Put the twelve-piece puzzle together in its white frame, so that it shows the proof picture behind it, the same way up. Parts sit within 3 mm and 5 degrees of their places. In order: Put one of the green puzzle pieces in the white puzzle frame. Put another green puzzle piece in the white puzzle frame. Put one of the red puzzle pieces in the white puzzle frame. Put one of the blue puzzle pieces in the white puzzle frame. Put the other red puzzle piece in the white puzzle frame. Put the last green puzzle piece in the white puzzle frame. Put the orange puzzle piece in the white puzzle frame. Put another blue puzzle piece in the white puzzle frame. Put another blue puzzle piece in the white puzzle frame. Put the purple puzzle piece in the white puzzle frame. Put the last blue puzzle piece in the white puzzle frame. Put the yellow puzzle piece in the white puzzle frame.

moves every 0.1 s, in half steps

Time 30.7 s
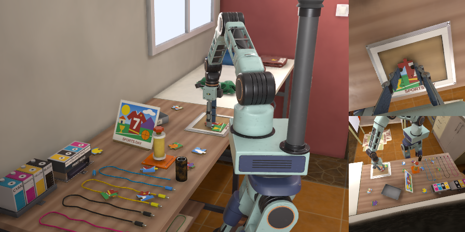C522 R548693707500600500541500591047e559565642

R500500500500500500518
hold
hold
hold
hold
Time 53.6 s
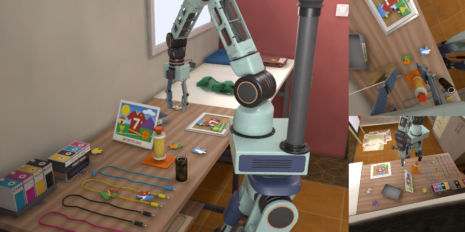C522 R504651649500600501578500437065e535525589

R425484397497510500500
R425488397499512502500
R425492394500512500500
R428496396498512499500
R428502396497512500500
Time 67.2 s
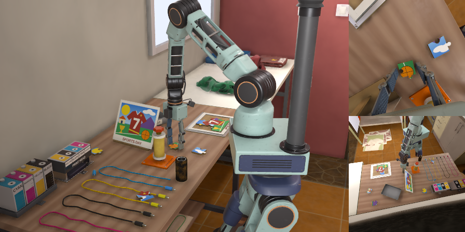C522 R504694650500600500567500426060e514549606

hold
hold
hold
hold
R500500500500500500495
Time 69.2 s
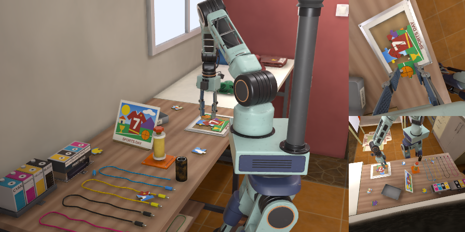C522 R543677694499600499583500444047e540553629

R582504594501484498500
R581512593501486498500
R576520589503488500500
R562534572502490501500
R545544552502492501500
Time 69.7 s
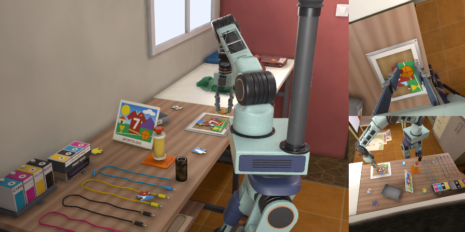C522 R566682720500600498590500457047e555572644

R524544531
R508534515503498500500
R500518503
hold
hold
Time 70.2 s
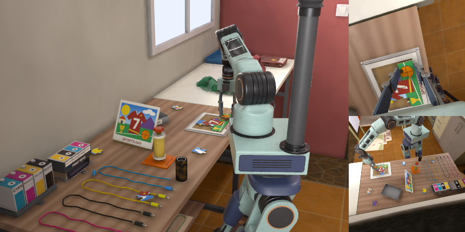C522 R569689724499600499591500459047e558580647

R499500502
hold
R500500500
hold
hold
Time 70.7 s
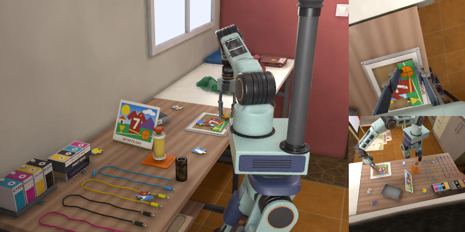C522 R569689724499600499591500459047e558580647

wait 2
R500504500
R500508500
R500512500500498500500
R500510500
R500512500
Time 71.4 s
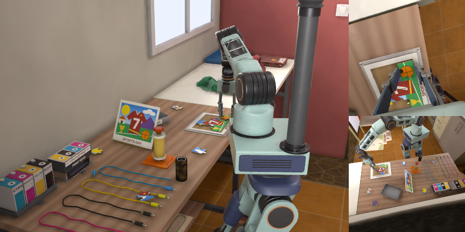C522 R569691724500600499591500460047e558581647

R500514500
R500510500500502500500
hold
hold
R500504500502500501500
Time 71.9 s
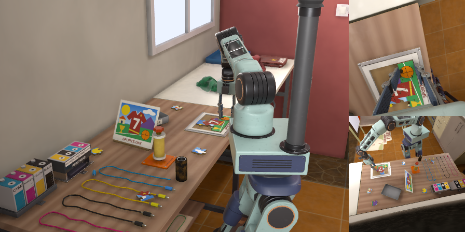C522 R569693724500600499591500459047e558582648

R502504501502500501518
hold
hold
hold
hold
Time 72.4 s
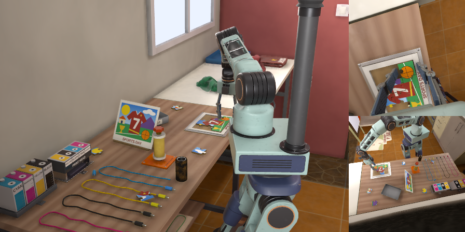C522 R569693725499600500591501459065e558582648

hold
R495484493
R489464485500498500500
R468442467500494500500
R448432447500492500500
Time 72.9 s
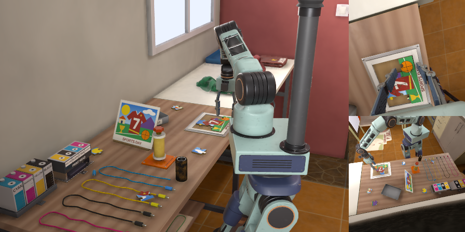C522 R567688722499600500592501460065e556574645

R432430431500490500500
R426436423498488499500
R423446421498488499500
R421450419497486500500
R420454418497486500500
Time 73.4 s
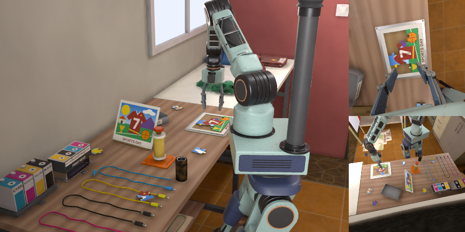C522 R546670701499600501596501471065e544550628

R417456416497484500500
R417460413497484500500
R420462413498484499500
R421464414498484499500
R419466410497482500500
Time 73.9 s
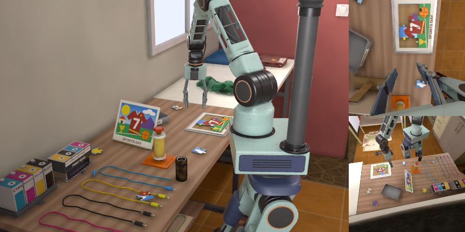C522 R527660679500600501599500484065e537535609

R422470410497482500500
R422474410499482502500
R422474407499482502500
R428476406498484499500
R427480401498482499500
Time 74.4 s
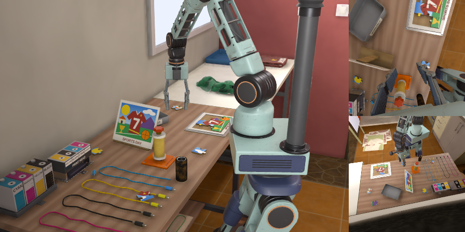C522 R504652652500600501600500502065e535526591

R428484396497480500500
R430486395499482502500
R435490397499482502500
R439494393497482500500
R442498390498482499500
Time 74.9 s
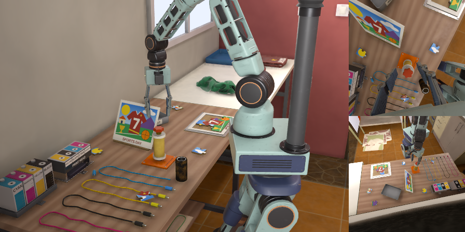C522 R486648623500600500598500520065e535522578

R446504388500482500500
R450510383499482502500
R460516384499484502500
R467524385497484500500
R473532384497484500500
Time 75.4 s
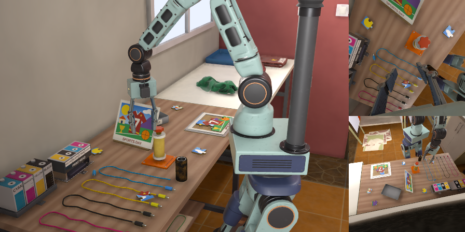C522 R475651596500600500594500534065e533521568

R481542384500486500500
R493552388500486500500
R500562392499486502500
R508574404499488502500
R516584416499488502500
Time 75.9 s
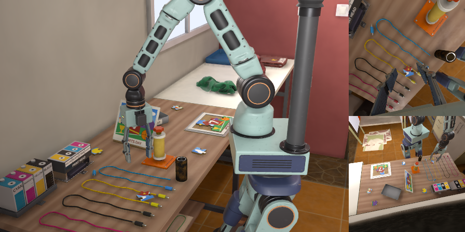C522 R473667563500600501588500547065e523526559

R518584439497490500500
R514578459497492500500
R510560479
R505540491500498500500
R501518498
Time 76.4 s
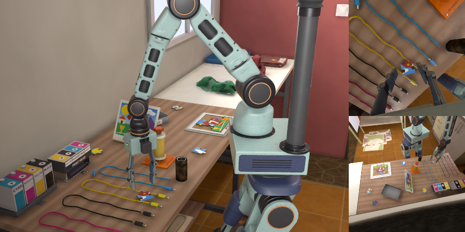C522 R476685553500600500585500552065e511535554

hold
hold
hold
R504516495
R506532490499502502500
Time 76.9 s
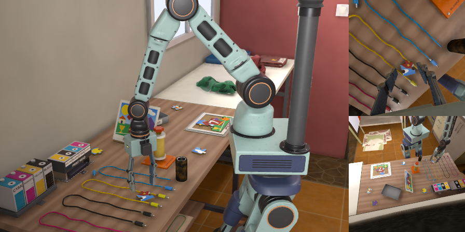C522 R476687553500600500585500552065e510536554

R505536491
R503526497
R500518500
R499512502
hold
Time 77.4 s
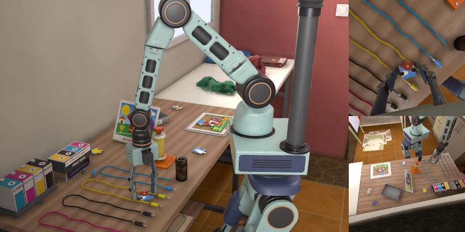C522 R477694552500600499586501552065e505540553

hold
R501500498500500500478
hold
hold
hold
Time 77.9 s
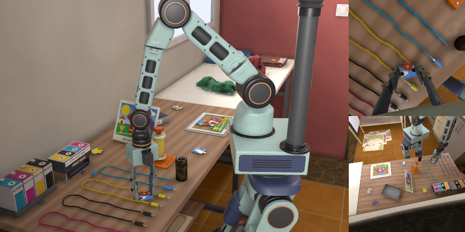C522 R477694552500600499586501552047e505541553

hold
hold
R502500501500500500496
hold
hold
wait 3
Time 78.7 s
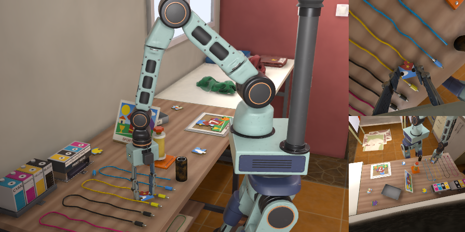C522 R477694552500600499586501552047e505541554

R497478503500502500500
R495454509500504500500
R488424526500514500500e554452517
R481406550501524498500e564446526
R479402571501530498500
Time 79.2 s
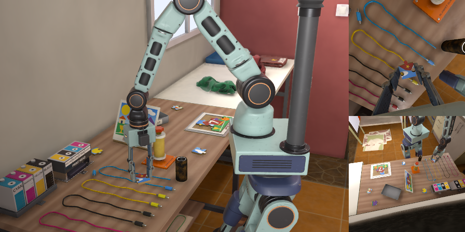C522 R474676560499600500592501540047e515531557

R481406587500534500500
R490418597500536500500
R495424607501540498500
R506438610501540498500
R513444617501542498500
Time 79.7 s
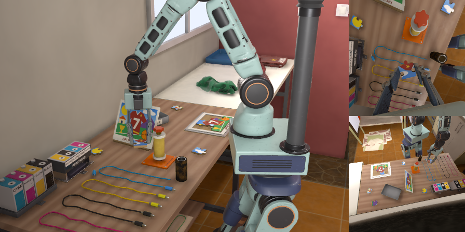C522 R473656587500600500600500506047e529523565

R522452622500546500500
R529460620500546500500
R534468616501546498500
R540472619501548498500
R547480617503548500500
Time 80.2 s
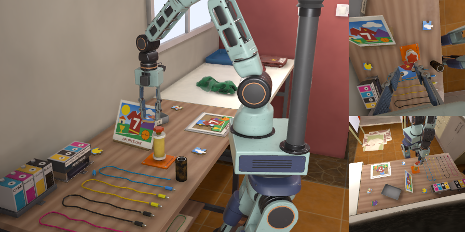C522 R482646619500600499592500462047e533522573

R550486617503550500500
R554492612501548498500
R557496612501548498500
R561500613502550501500
R564504610502550501500
